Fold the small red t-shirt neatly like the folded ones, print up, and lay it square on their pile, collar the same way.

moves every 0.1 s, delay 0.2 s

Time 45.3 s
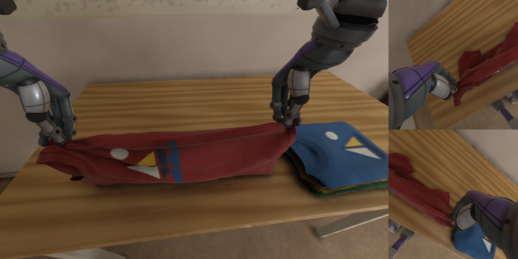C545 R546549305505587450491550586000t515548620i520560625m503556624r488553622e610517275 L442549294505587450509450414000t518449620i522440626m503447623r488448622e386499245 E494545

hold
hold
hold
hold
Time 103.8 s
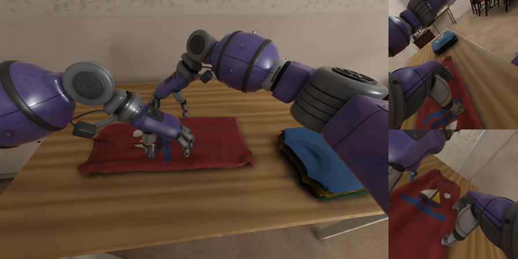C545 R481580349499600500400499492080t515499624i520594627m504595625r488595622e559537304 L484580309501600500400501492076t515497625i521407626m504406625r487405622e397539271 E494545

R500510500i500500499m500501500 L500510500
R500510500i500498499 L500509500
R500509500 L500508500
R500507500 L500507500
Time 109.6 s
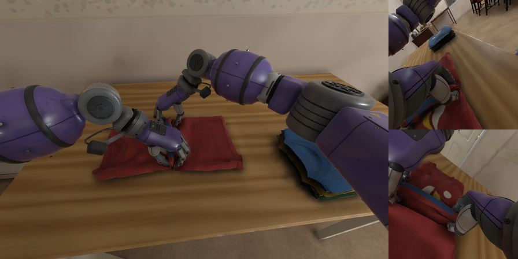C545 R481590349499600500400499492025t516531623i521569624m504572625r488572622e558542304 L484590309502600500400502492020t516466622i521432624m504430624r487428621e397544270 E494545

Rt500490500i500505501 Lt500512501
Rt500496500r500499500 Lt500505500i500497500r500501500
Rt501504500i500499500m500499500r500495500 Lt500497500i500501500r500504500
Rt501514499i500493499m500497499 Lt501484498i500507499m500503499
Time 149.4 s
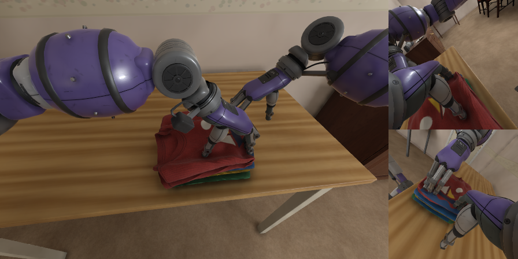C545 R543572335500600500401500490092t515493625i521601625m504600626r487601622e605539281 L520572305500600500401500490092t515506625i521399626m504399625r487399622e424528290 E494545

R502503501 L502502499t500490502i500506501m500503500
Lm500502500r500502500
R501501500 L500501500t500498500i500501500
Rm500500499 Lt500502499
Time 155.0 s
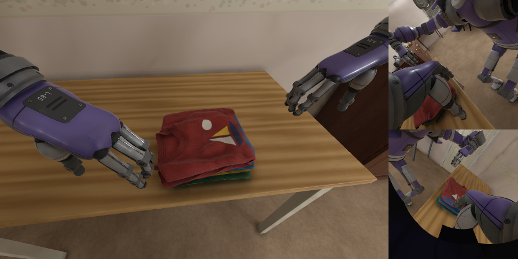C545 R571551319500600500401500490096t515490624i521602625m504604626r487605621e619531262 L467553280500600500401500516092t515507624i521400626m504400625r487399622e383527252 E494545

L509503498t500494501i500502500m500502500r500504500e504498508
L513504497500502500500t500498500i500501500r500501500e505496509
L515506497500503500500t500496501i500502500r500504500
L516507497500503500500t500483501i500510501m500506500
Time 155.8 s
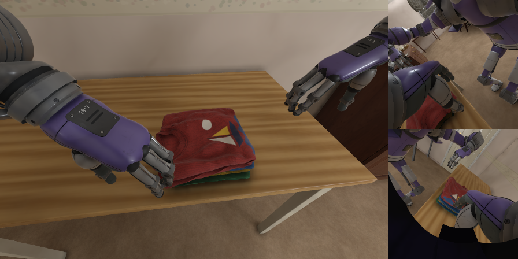C545 R571551319500600500401500490096t515490624i521602625m504604626r487605621e619531262 L478558278500600500402500522075t515497625i521407626m504407625r487406622e388527262 E494545

L519513498500504500500t500497500i500505500m500505500r500504500
L520516498500503500500t500495500i500505500m500504500r500505500
L520518498500503500500i500506500m500505500
L520519499500503499500t500496500i500505500m500504500r500505500e514506515
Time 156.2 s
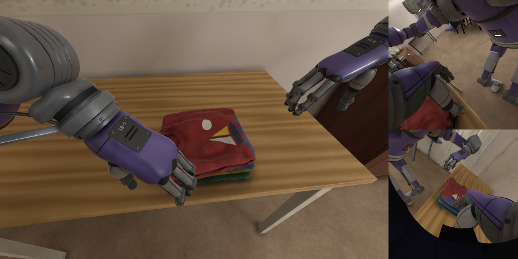C545 R571551319500600500401500490096t515490624i521602625m504604626r487605621e619531262 L485563278500600500404500527071t515497625i521410625m504412625r487410622e392529267 E494545

L519520499500503499500t500496500i500505500m500505500r500505500
L515519500500502500500t500496500i500504500m500504500r500505500
L512518502500502500500t500496500i500504500m500504500r500504500
L508515504t500496500
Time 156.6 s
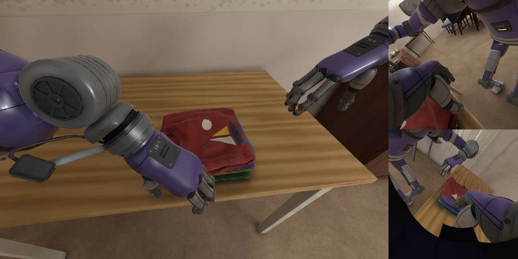C545 R571551319500600500401500490096t515490624i521602625m504604626r487605621e619531262 L494572277500600500405500531058t515491625i521418625m504418625r487417622e400533275 E494545

L504513504500501500500t500495500i500503500m500502500r500502500
L502511505t501486498i500508499m500505499
L502509505t500500499i501500500m500501500
L502507504t500502500
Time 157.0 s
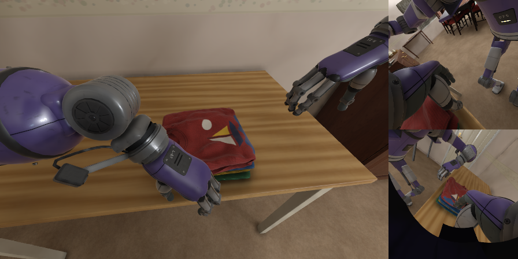C545 R571551319500600500401500490096t515490624i521602625m504604626r487605621e619531262 L496578278500600500405500533051t515486625i520421625m504420625r487419622e402536277 E494545

L501506503i500496501
L500503502m500499500
L500501501
hold
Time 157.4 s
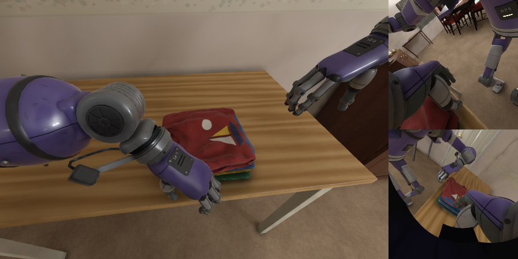C545 R571551319500600500401500490096t515490624i521602625m504604626r487605621e619531262 L497581280500600500405500533050t515486624i521420626m504421625r487420622e403538278 E494545

hold
L500500502
L500499505
L500499506
L500499507
L499499508
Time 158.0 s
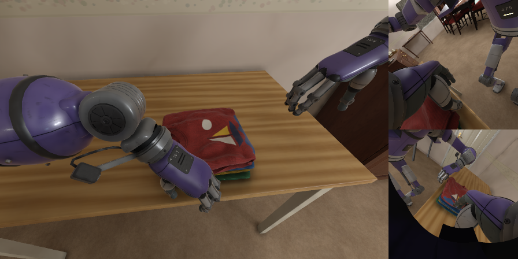C545 R571551319500600500401500490096t515490624i521602625m504604626r487605621e619531262 L497581282500600500405500532051t515486624i521420626m504421625r487420622e404538278 E494545

L499499508
L499498508
L500497508
L500496508
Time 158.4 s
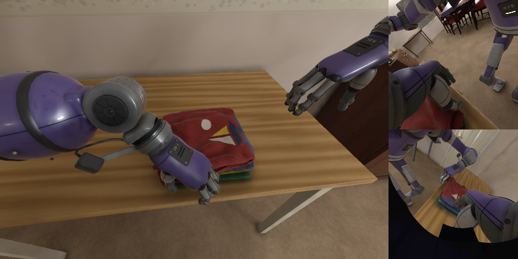C545 R571551319500600500401500490096t515490624i521602625m504604626r487605621e619531262 L497580284500600500405500533051t515486624i521420626m504421625r487420622e404538278 E494545

L499495507
L499496505
L500497504
hold
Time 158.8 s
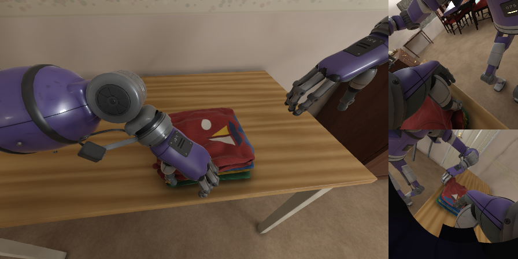C545 R571551319500600500401500490096t515490624i521602625m504604626r487605621e619531262 L497578288500600500405500532051t515486624i521420626m504421625r487420622e405537279 E494545

L500499501
hold
hold
L501500497
L502500494m500499500e499496500
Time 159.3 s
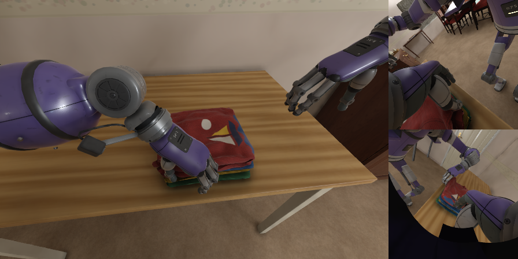C545 R571551319500600500401500490096t515490624i521602625m504604626r487605621e619531262 L497578289500600500405500533051t515486624i521420626m504421625r487420622e405537279 E494545

L502500492
L502499492
L501499491
L500498491i500499500r500499500
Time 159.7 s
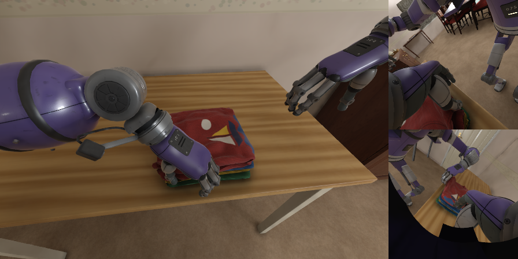C545 R571551319500600500401500490096t515490624i521602625m504604626r487605621e619531262 L497578287500600500405500533051t515486624i521420626m504420625r487420622e405536279 E494545

L499497490
L498496490t500503500i500497500m500497500r500497500
L496494491500499500500
L494491492500498500500
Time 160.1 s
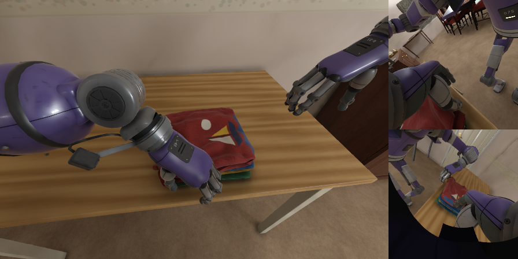C545 R571551319500600500401500490096t515490624i521602625m504604626r487605621e619531262 L497577283500600500405500532051t515486624i521420626m504420625r487419622e404535278 E494545

L491486492500498500500t500504500i500496500m500496500r500496500
L487481493500498500500t500503500i500498500m500498500r500497500
L484477495500497500500t500506500i500495500m500495500r500494500
L482476495500497500500t500502500i500498500m500498500r500498500
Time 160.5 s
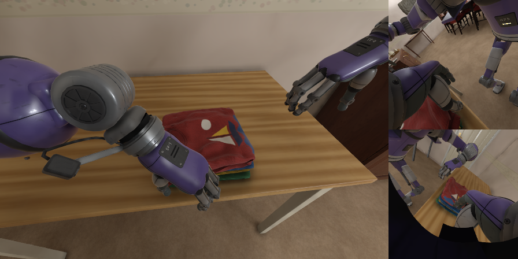C545 R571551319500600500401500490096t515490624i521602625m504604626r487605621e619531262 L495573279500600500405500530058t515489624i521417626m504417625r487416622e401533276 E494545

L482478496500497500500t500506500i500494500m500494500r500494500e485487484
L482482497499496500500t500502500i500497500m500497500r500498500e486488483
L480484498499496500500t500507500i500493500m500493500r500493500
L478485499500496500500t500503500i500498500m500498500r500498500
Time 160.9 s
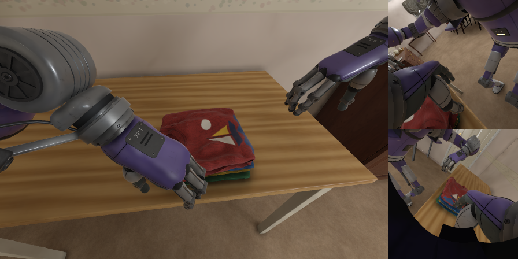C545 R571551319500600500401500490096t515490624i521602625m504604626r487605621e619531262 L487563277500600501404500526067t515494624i521412626m504412625r487411622e394528270 E494545

L476486500500495500500t500507500i500493500m500493500r500493500
L475487500500495500500t500503500i500497499m500497500r500498500
L474489501499495501500t500507500i500494499m500493500r500494500
L474490502499496501500t500503500i500497500m500497500r500497500
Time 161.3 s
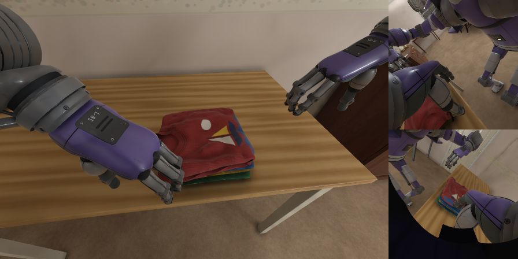C545 R571551319500600500401500490096t515490624i521602625m504604626r487605621e619531262 L478556276501600500402500520078t515500624i521407626m504407625r487406622e387526260 E494545

L475490503500496500500t500506500i500495500m500494500r500494500
L475491503500496500500t500502500i500498500m500498500r500497499
L476493503500497500500t500504499i500496499m500495500r500495499
L478494503500497501500
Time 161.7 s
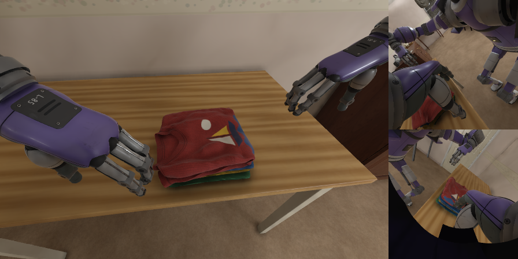C545 R571551319500600500401500490096t515490624i521602625m504604626r487605621e619531262 L467552277500600500401500513091t515506624i521400625m504401625r487400622e382525250 E494545

L481495503500497501500t500503499i500496499m500496500r500496500
L484496503
L490498502500499500500i500499500
hold
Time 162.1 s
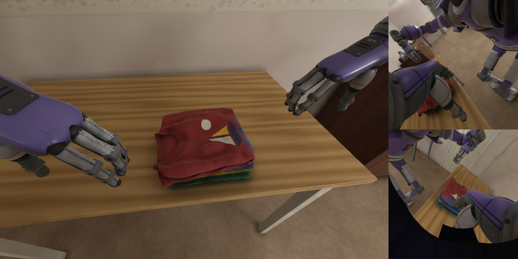C545 R571551319500600500401500490096t515490624i521602625m504604626r487605621e619531262 L457549278500600500400500508096t515510624i521396624m504396625r487395621e379526242 E494545

L500500500
hold
hold
hold
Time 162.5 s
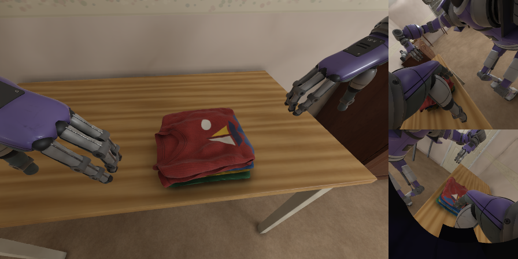C545 R571551319500600500401500490096t515490624i521602625m504604626r487605621e619531262 L455548279500600500400500507096t515511623i521395624m504395625r487394621e378526240 E494545

hold
hold
hold
hold
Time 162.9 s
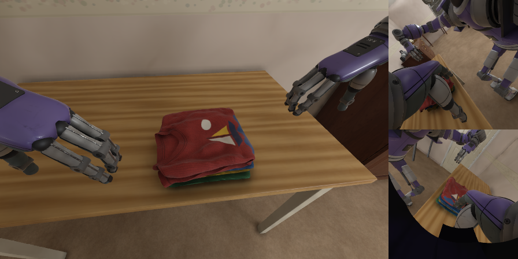C545 R571551319500600500401500490096t515490624i521602625m504604626r487605621e619531262 L455548279500600500400500507096t515511623i521395624m504395625r487394621e378526240 E494545

hold
hold
hold
hold
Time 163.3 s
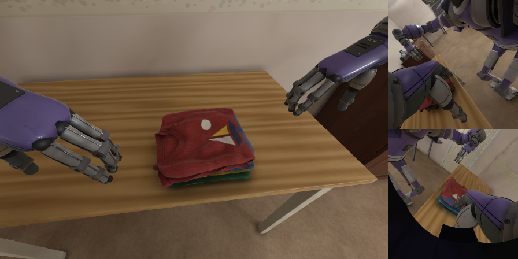C545 R571551319500600500401500490096t515490624i521602625m504604626r487605621e619531262 L455548279500600500400500507096t515511623i521395624m504395625r487394621e378526240 E494545

done
